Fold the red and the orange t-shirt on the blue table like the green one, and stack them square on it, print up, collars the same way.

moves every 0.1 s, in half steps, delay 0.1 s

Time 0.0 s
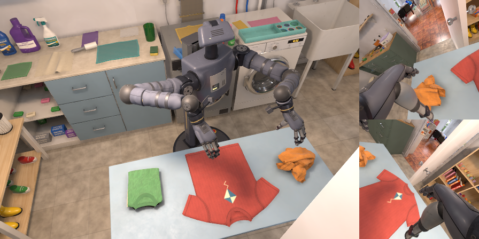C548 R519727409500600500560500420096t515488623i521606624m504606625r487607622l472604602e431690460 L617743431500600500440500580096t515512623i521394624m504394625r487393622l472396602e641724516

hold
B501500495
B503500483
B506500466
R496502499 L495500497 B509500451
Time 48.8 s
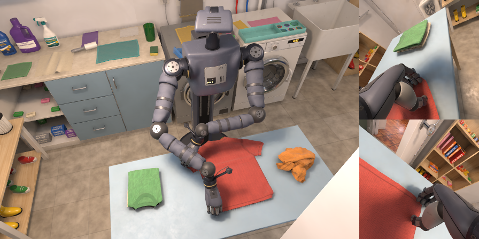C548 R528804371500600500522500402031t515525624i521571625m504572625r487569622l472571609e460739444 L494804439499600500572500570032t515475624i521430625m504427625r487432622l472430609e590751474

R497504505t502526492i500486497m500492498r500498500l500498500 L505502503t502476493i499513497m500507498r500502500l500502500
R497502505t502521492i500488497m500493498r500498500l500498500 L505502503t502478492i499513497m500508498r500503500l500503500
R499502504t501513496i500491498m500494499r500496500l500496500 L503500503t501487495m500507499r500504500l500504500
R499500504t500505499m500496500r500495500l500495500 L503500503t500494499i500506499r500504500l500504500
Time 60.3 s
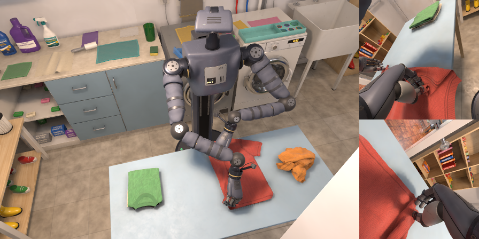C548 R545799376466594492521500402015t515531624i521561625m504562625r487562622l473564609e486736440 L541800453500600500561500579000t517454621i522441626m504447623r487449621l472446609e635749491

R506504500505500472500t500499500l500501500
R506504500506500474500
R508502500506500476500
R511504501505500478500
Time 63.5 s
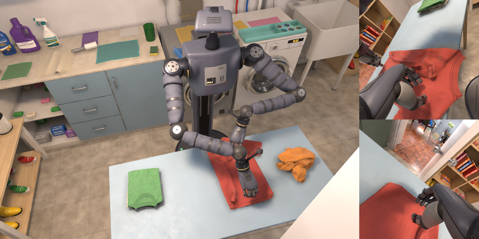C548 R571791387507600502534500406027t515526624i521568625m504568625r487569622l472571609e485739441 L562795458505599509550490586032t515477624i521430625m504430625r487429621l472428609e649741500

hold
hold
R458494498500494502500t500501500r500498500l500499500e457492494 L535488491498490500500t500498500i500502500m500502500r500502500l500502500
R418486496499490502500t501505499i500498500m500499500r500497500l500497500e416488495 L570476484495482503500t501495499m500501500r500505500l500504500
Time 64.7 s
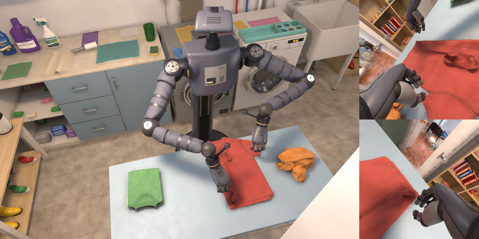C548 R535785392500600500557500418014t515534624i521562625m504564625r487562622l472564609e447732445 L588785443500600501531499595015t515468624i521437626m504437625r487438621l473436609e662729512

R481498538500480500500t500499500i500501500m500500501 L508496444496502501500t500498500i500502500m500501500
R487502547500478498500t500504500i500498500m500499500e465488515 L497500439498506500500t500497499i500503499m500502499r500501500l500501500e484496461
R490502556500476498500t499497502i500500501m500498501 L480502429498510500500t499504501i500498500m500499500l500501500
R488502565500474498500t500501500i500499500m500499499r500499500l500499500 L468502422498514500500t500497499i500502499m500501499r500501500l500502500
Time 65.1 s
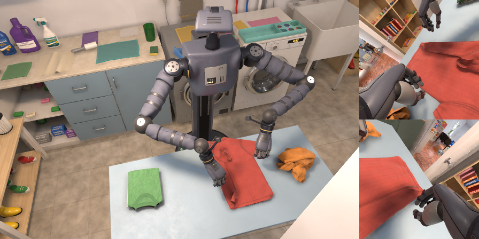C548 R531785400501600499568499427010t515537623i521561625m504563625r487561622l472563609e441731448 L588785432500600499533501594008t515463623i521441625m504439624r487439621l472437609e660728507

R487504571500470498500t501507498i500495499m500496499 L456502416498518500500t500502501i500498501m500499501
R488504575497470497500t500501500i500499500m500499500r500498500l500498500 L447502412498520500500t500496499i500502500m500501500r500502500
R489502577497470497500t500503499i500498499m500499500 L438502412498520500500t500503501i500498501m500499501
R489504579499470496500t499496502i500501501m500498501 L435502413498520500500t500496499i500502500m500501500l500501500
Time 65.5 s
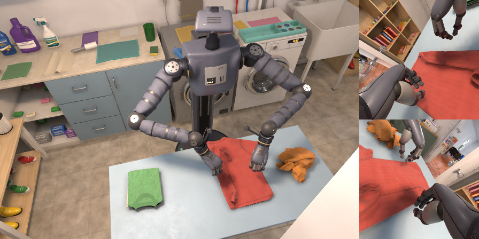C548 R529785415503600497582496443005t516539623i521558625m504560625r487559622l472561609e432730453 L578785413499600499546501589007t515462623i521441625m504439625r487441621l472439609e650730492

R492506574499470496500t500499500i500499500m500499500 L434504418498520500500t500502501m500502500
R493506568499472496500t500504499i500497500 L433506424496518501500t500498500m500501500e426496436
R495506561499474496500t500498500i500500501m500499500 L436506436496514501500t501493498i500504499m500502499
R499508554499476494500i500501500 L439506445498512500500t500501500i500499500m501500500
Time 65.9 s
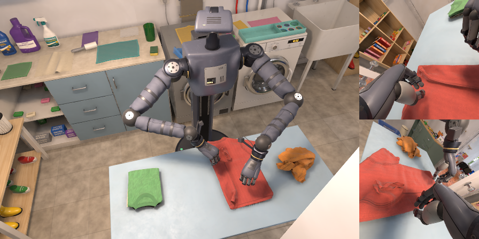C548 R527787432507600497593493464003t515540623i521556625m504559625r487559622l472561609e424728459 L562787394498600498559503581004t516460623i521443625m504440625r487441621l472440609e631729474

R508514548499478494500e493496506 L438512452499508502500t500497499i500502500m500501500
R515522544501480496500t500498501 L438522458497504503500t499504502i500498501m500499501
R522532540500480494500 L437532464496504501500t500498500i500501500m499500500
R528540538500482494500 L440538468t500505501i500499500m500501500
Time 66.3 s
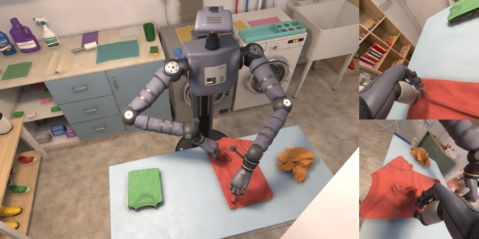C548 R529790441511599497597489478007t515535624i521558625m504558625r487559622l472561609e423728460 L550790386497600497563504578004t515461624i521443625m504440625r487441621l472440609e618731468

R529540532499486496500 L450536474498502500500
R526534522500492498500 L466534480
R518528512500496498500 L486526487
R512522507 L500522494498500500500
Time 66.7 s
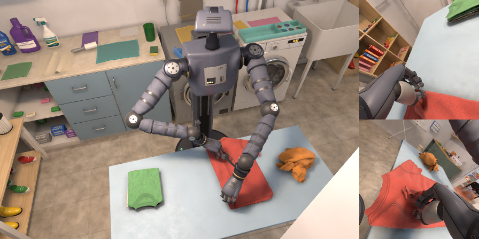C548 R535798447513599498598486486007t515535624i521558625m504558625r487559622l472561609e428734459 L541798380497600497564505577008t515464624i521442625m504442625r487441621l472440609e602734465

R511516503 L508518498
R511512501 L510512499
R511506501 L514506497
R515502502 L515504494r500503500l500502500
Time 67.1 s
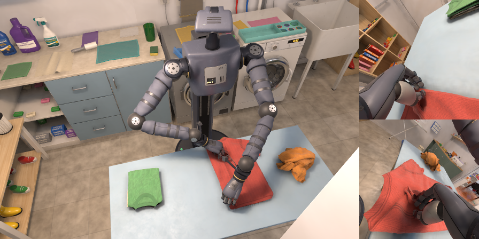C548 R537802448514599498598486487007t515535625i521558625m504558625r487559622l472561609e430737459 L542801380497600496564505577008t515465624i521442625m504442625r487441621l472440609e600736465

R519500503 L517502496t500495499i500502500m500501500r500505500l500505500
R520502505 L519502495t500493498i500503499
R522502507 L521502495
R526500506 L524502496m500501500r500502500
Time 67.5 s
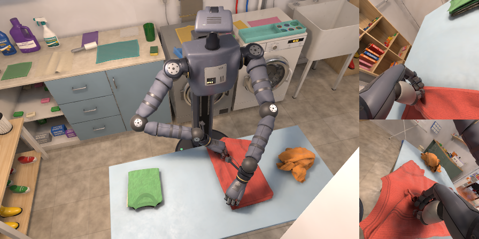C548 R541802449514599498598486487007t515535625i521558625m504558625r487559622l472561609e433740458 L546802379497600496564505577001t515460623i521445624m504443625r487446621l472444609e601736466

R528500505 L526500496500498500500t500500501
R529500507 L528500495t500502501i500499501
R531500507 L527500493t500506502i500497501m500499500r500494500l500495500
R531500507 L528502495
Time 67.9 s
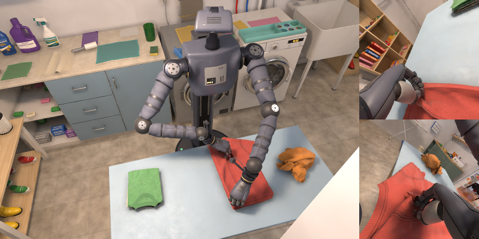C548 R547802450514599498598486487007t515535625i521558625m504558625r487559622l472561609e438743457 L552802377497600496563505577001t515460623i521444625m504443625r487447621l472445609e603736466

R533500506 L528502495500498500500
R533500508 L530500495
R531500507 L530500495
R531500507 L528500497500498500500e515494500
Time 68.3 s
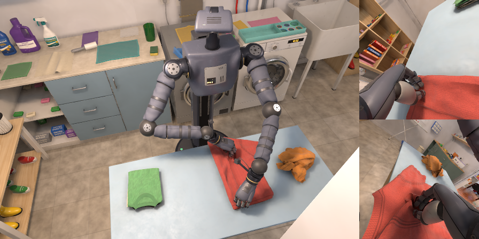C548 R554802451514599498598486487007t515535625i521558625m504558625r487559622l472561609e444747456 L558802376497600496562505578007t515464624i521442625m504442625r487441621l472440609e605736467

R531500507 L526500497
R529500507 L526498497500498500500
R529498507500502502500 L526500497502494500500
R529498507 L522500498502490500500
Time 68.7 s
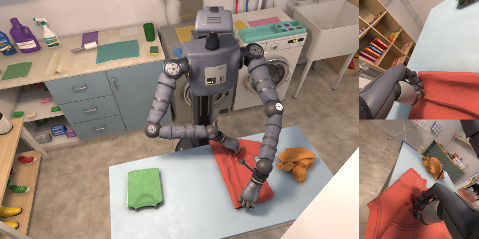C548 R561802453514599498598486487007t515535625i521558625m504558625r487559622l472561609e450750455 L564802376497600496561505579007t515464624i521442625m504442625r487441621l472440609e608735467

R529498509501504504500 L522496498501486498500
R530498511501506506500t500499500i500501501m500501500r500501500l500501500 L525496500501484498500t500501500i500499500m500499500r500499500l500499500
R534496512500506506500 L530494505502482500500
R538494511500506506500t500497500i500504500m500504500r500504500l500504500e546510493 L533492508502478500500t500504500i500496500m500496500r500497500l500496500
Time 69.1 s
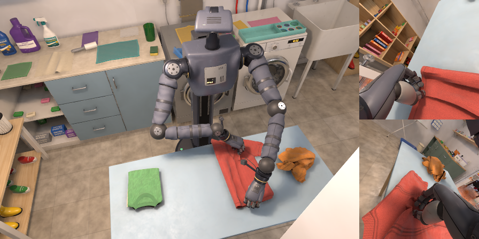C548 R568802455510600499598490483009t515535625i521559626m504558625r487559622l472561609e459754454 L570801376498600497551503586008t515465624i521442625m504441625r487441621l472439609e614735468

R543490514501508506500e552508493 L542488512502476500500
R545486515501508506500t500497500m500503500 L545484515502474500500t500504500i500496500m500496500r500496500l500496500
R550482516501510506500t500495500i500505500m500505500r500505500l500505500 L552480518502470500500t500505500i500495500m500495500r500495500l500495500
R554480517502510508500t500496500i500503500m500503500r500503500l500503500 L555476521502468500500e554482519
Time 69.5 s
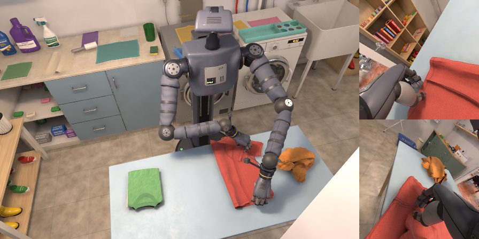C548 R576800458506600499597494478015t515532625i521562625m504562625r487563622l472565609e468755453 L578799378499600498535502594016t515469624i521438625m504437625r487437621l472435609e621733471

R558476518500510508500t500491500i500509500m500508500r500508500l500508500 L562474525504464499500t500508500i500492500m500492500r500492500l500492500
R556476519500510506500i500507500 L560474526504464499500
R536484513501508504500m500505500 L537484515502478500500
L512494505500492500500
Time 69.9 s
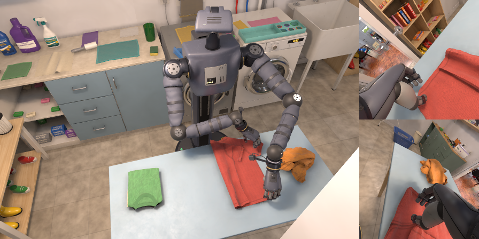C548 R588795462500600500595500470032t515523625i521571625m504570625r487571622l472573609e484756453 L591793383500600499511500599032t515477624i521429625m504429625r487429621l472427609e633730476

hold
hold
hold
hold
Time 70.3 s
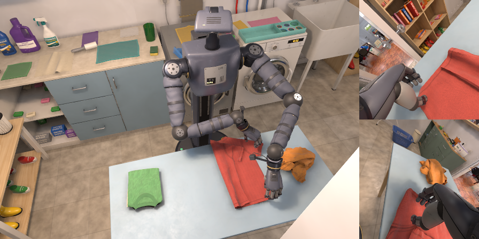C548 R588795462500600500595500469034t515522625i521571625m504571625r487571622l472573609e486756454 L591793384500600499510501600034t515477624i521429625m504429625r487428621l472426609e634730477

L502500501
R500500502
hold
hold
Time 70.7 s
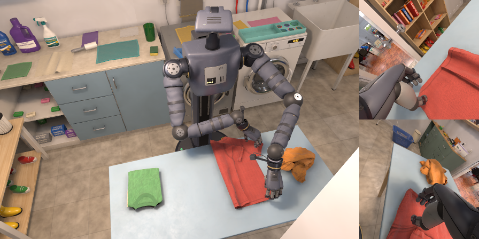C548 R588795462500600500595500469034t515522625i521571625m504571625r487571622l472573609e486756454 L591793384500600499510501600034t515477624i521429625m504429625r487428621l472426609e634730477

hold
R474498488500498500500t501503500m500499500r500497500l500497500 L483500504500512500500t500497499r500503500l501503500
R446498475500496500500t501509498i500497499m500498499r500495500l500495500 L465500507498522500500t501491499i500503500m500501500r500505500l501505500
R434498469t500506500i500496500m500495500 L456500507496526501500t500495500i500504500m500504500l500505500
R435498473500496500500t500504500r500495500l501495500 L456500507496524501500r500505500l500505500
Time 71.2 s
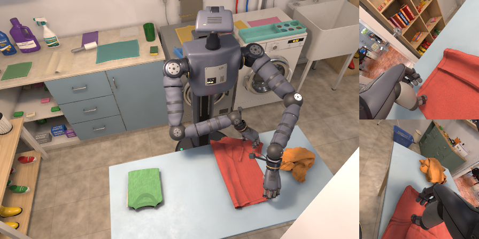C548 R581795459500600500596500471027t515527624i521570625m504570625r487568622l472570609e477755452 L587793385500600498520502598028t515472624i521430625m504429625r487432621l473430609e633730476

R443498477i500497501m500496501e438480491 L460500506498524500500t499498500i500504500m500504500r500504500l500504500
R447500478500498500500t500503500i500496500m500495500r500496500l500496500 L463500507498522500500t500497500i500504500m500504500r500505500l500504500
R449500480t500503500i500495500m500495500 L462498506498522500500t500497500i500504500m500504500l500503500
R449500480t500504500i500495500m500495500r500497500l500497500 L461500508500520502500t500497500i500504500m500504500r500503500l500503500
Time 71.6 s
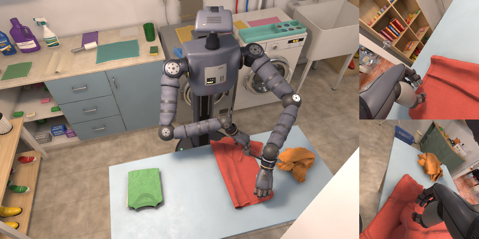C548 R570794454500600500596500473021t515530624i521566626m504565626r487564622l473566609e467752451 L579793386499600497535503594021t515470624i521435625m504434625r487436621l472434609e632730475

R452504483i500495500m500497500 L461504508500520500500t500497500i500504500m500504500
R452508483t500505499i500497499m500498499r500497500l500497500 L459510508500520500500i500501500m500501500r500503500l500503500
R455512485t500502500i500497500m500498500 L459516508500518500500t501488496i500505498m500503499
R459516486t500503499i500498499m500498499r500498500l500498500 L461518508500518500500t500499500i500501500m500500501l500502500
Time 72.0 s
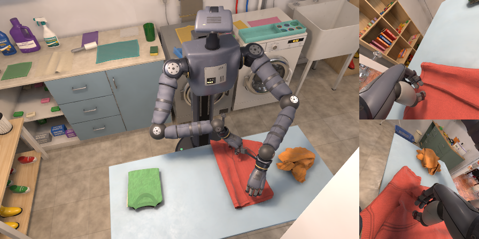C548 R560795450500600500596500473011t515534624i521560625m504560625r487561622l472562609e456750452 L571795387499600497549503587013t515467624i521439625m504438625r487440621l472438609e628731474

R466520488t501508498i500495499m500497499 L467520508500514500500t500495499i500503500m500502500e481506490
R473520492t500501500i500499500m500499500 L475520506500510500500t499504502i500499501m500502500e486504493
R481518497t500504499i500498500m500499500 L484518502t500498499i500501499
R487516497t499496502i500501501m500501501 L492518500t501489496i500506498m500504498
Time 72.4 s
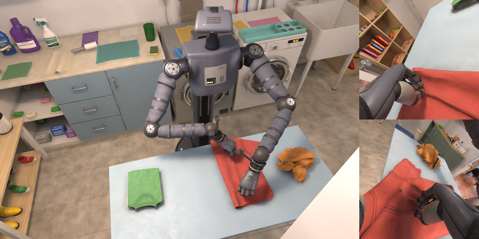C548 R552799447500600500596500473002t516540623i521556624m504557624r487559622l472560609e448748454 L563799389498600497558503581006t515462623i521441625m504440625r487441621l472440609e624733472

R491514498t500501500i500499500m500499500 L492516500t500499500i500501500m499500500
R491512498t499497501i500501500m500501500 L492512500t500496499i500502500m500501500r500504500l500504500
R489506499i500501500 L494506500t501495499i500503499m500501500
R489502499 L494500500t501494498
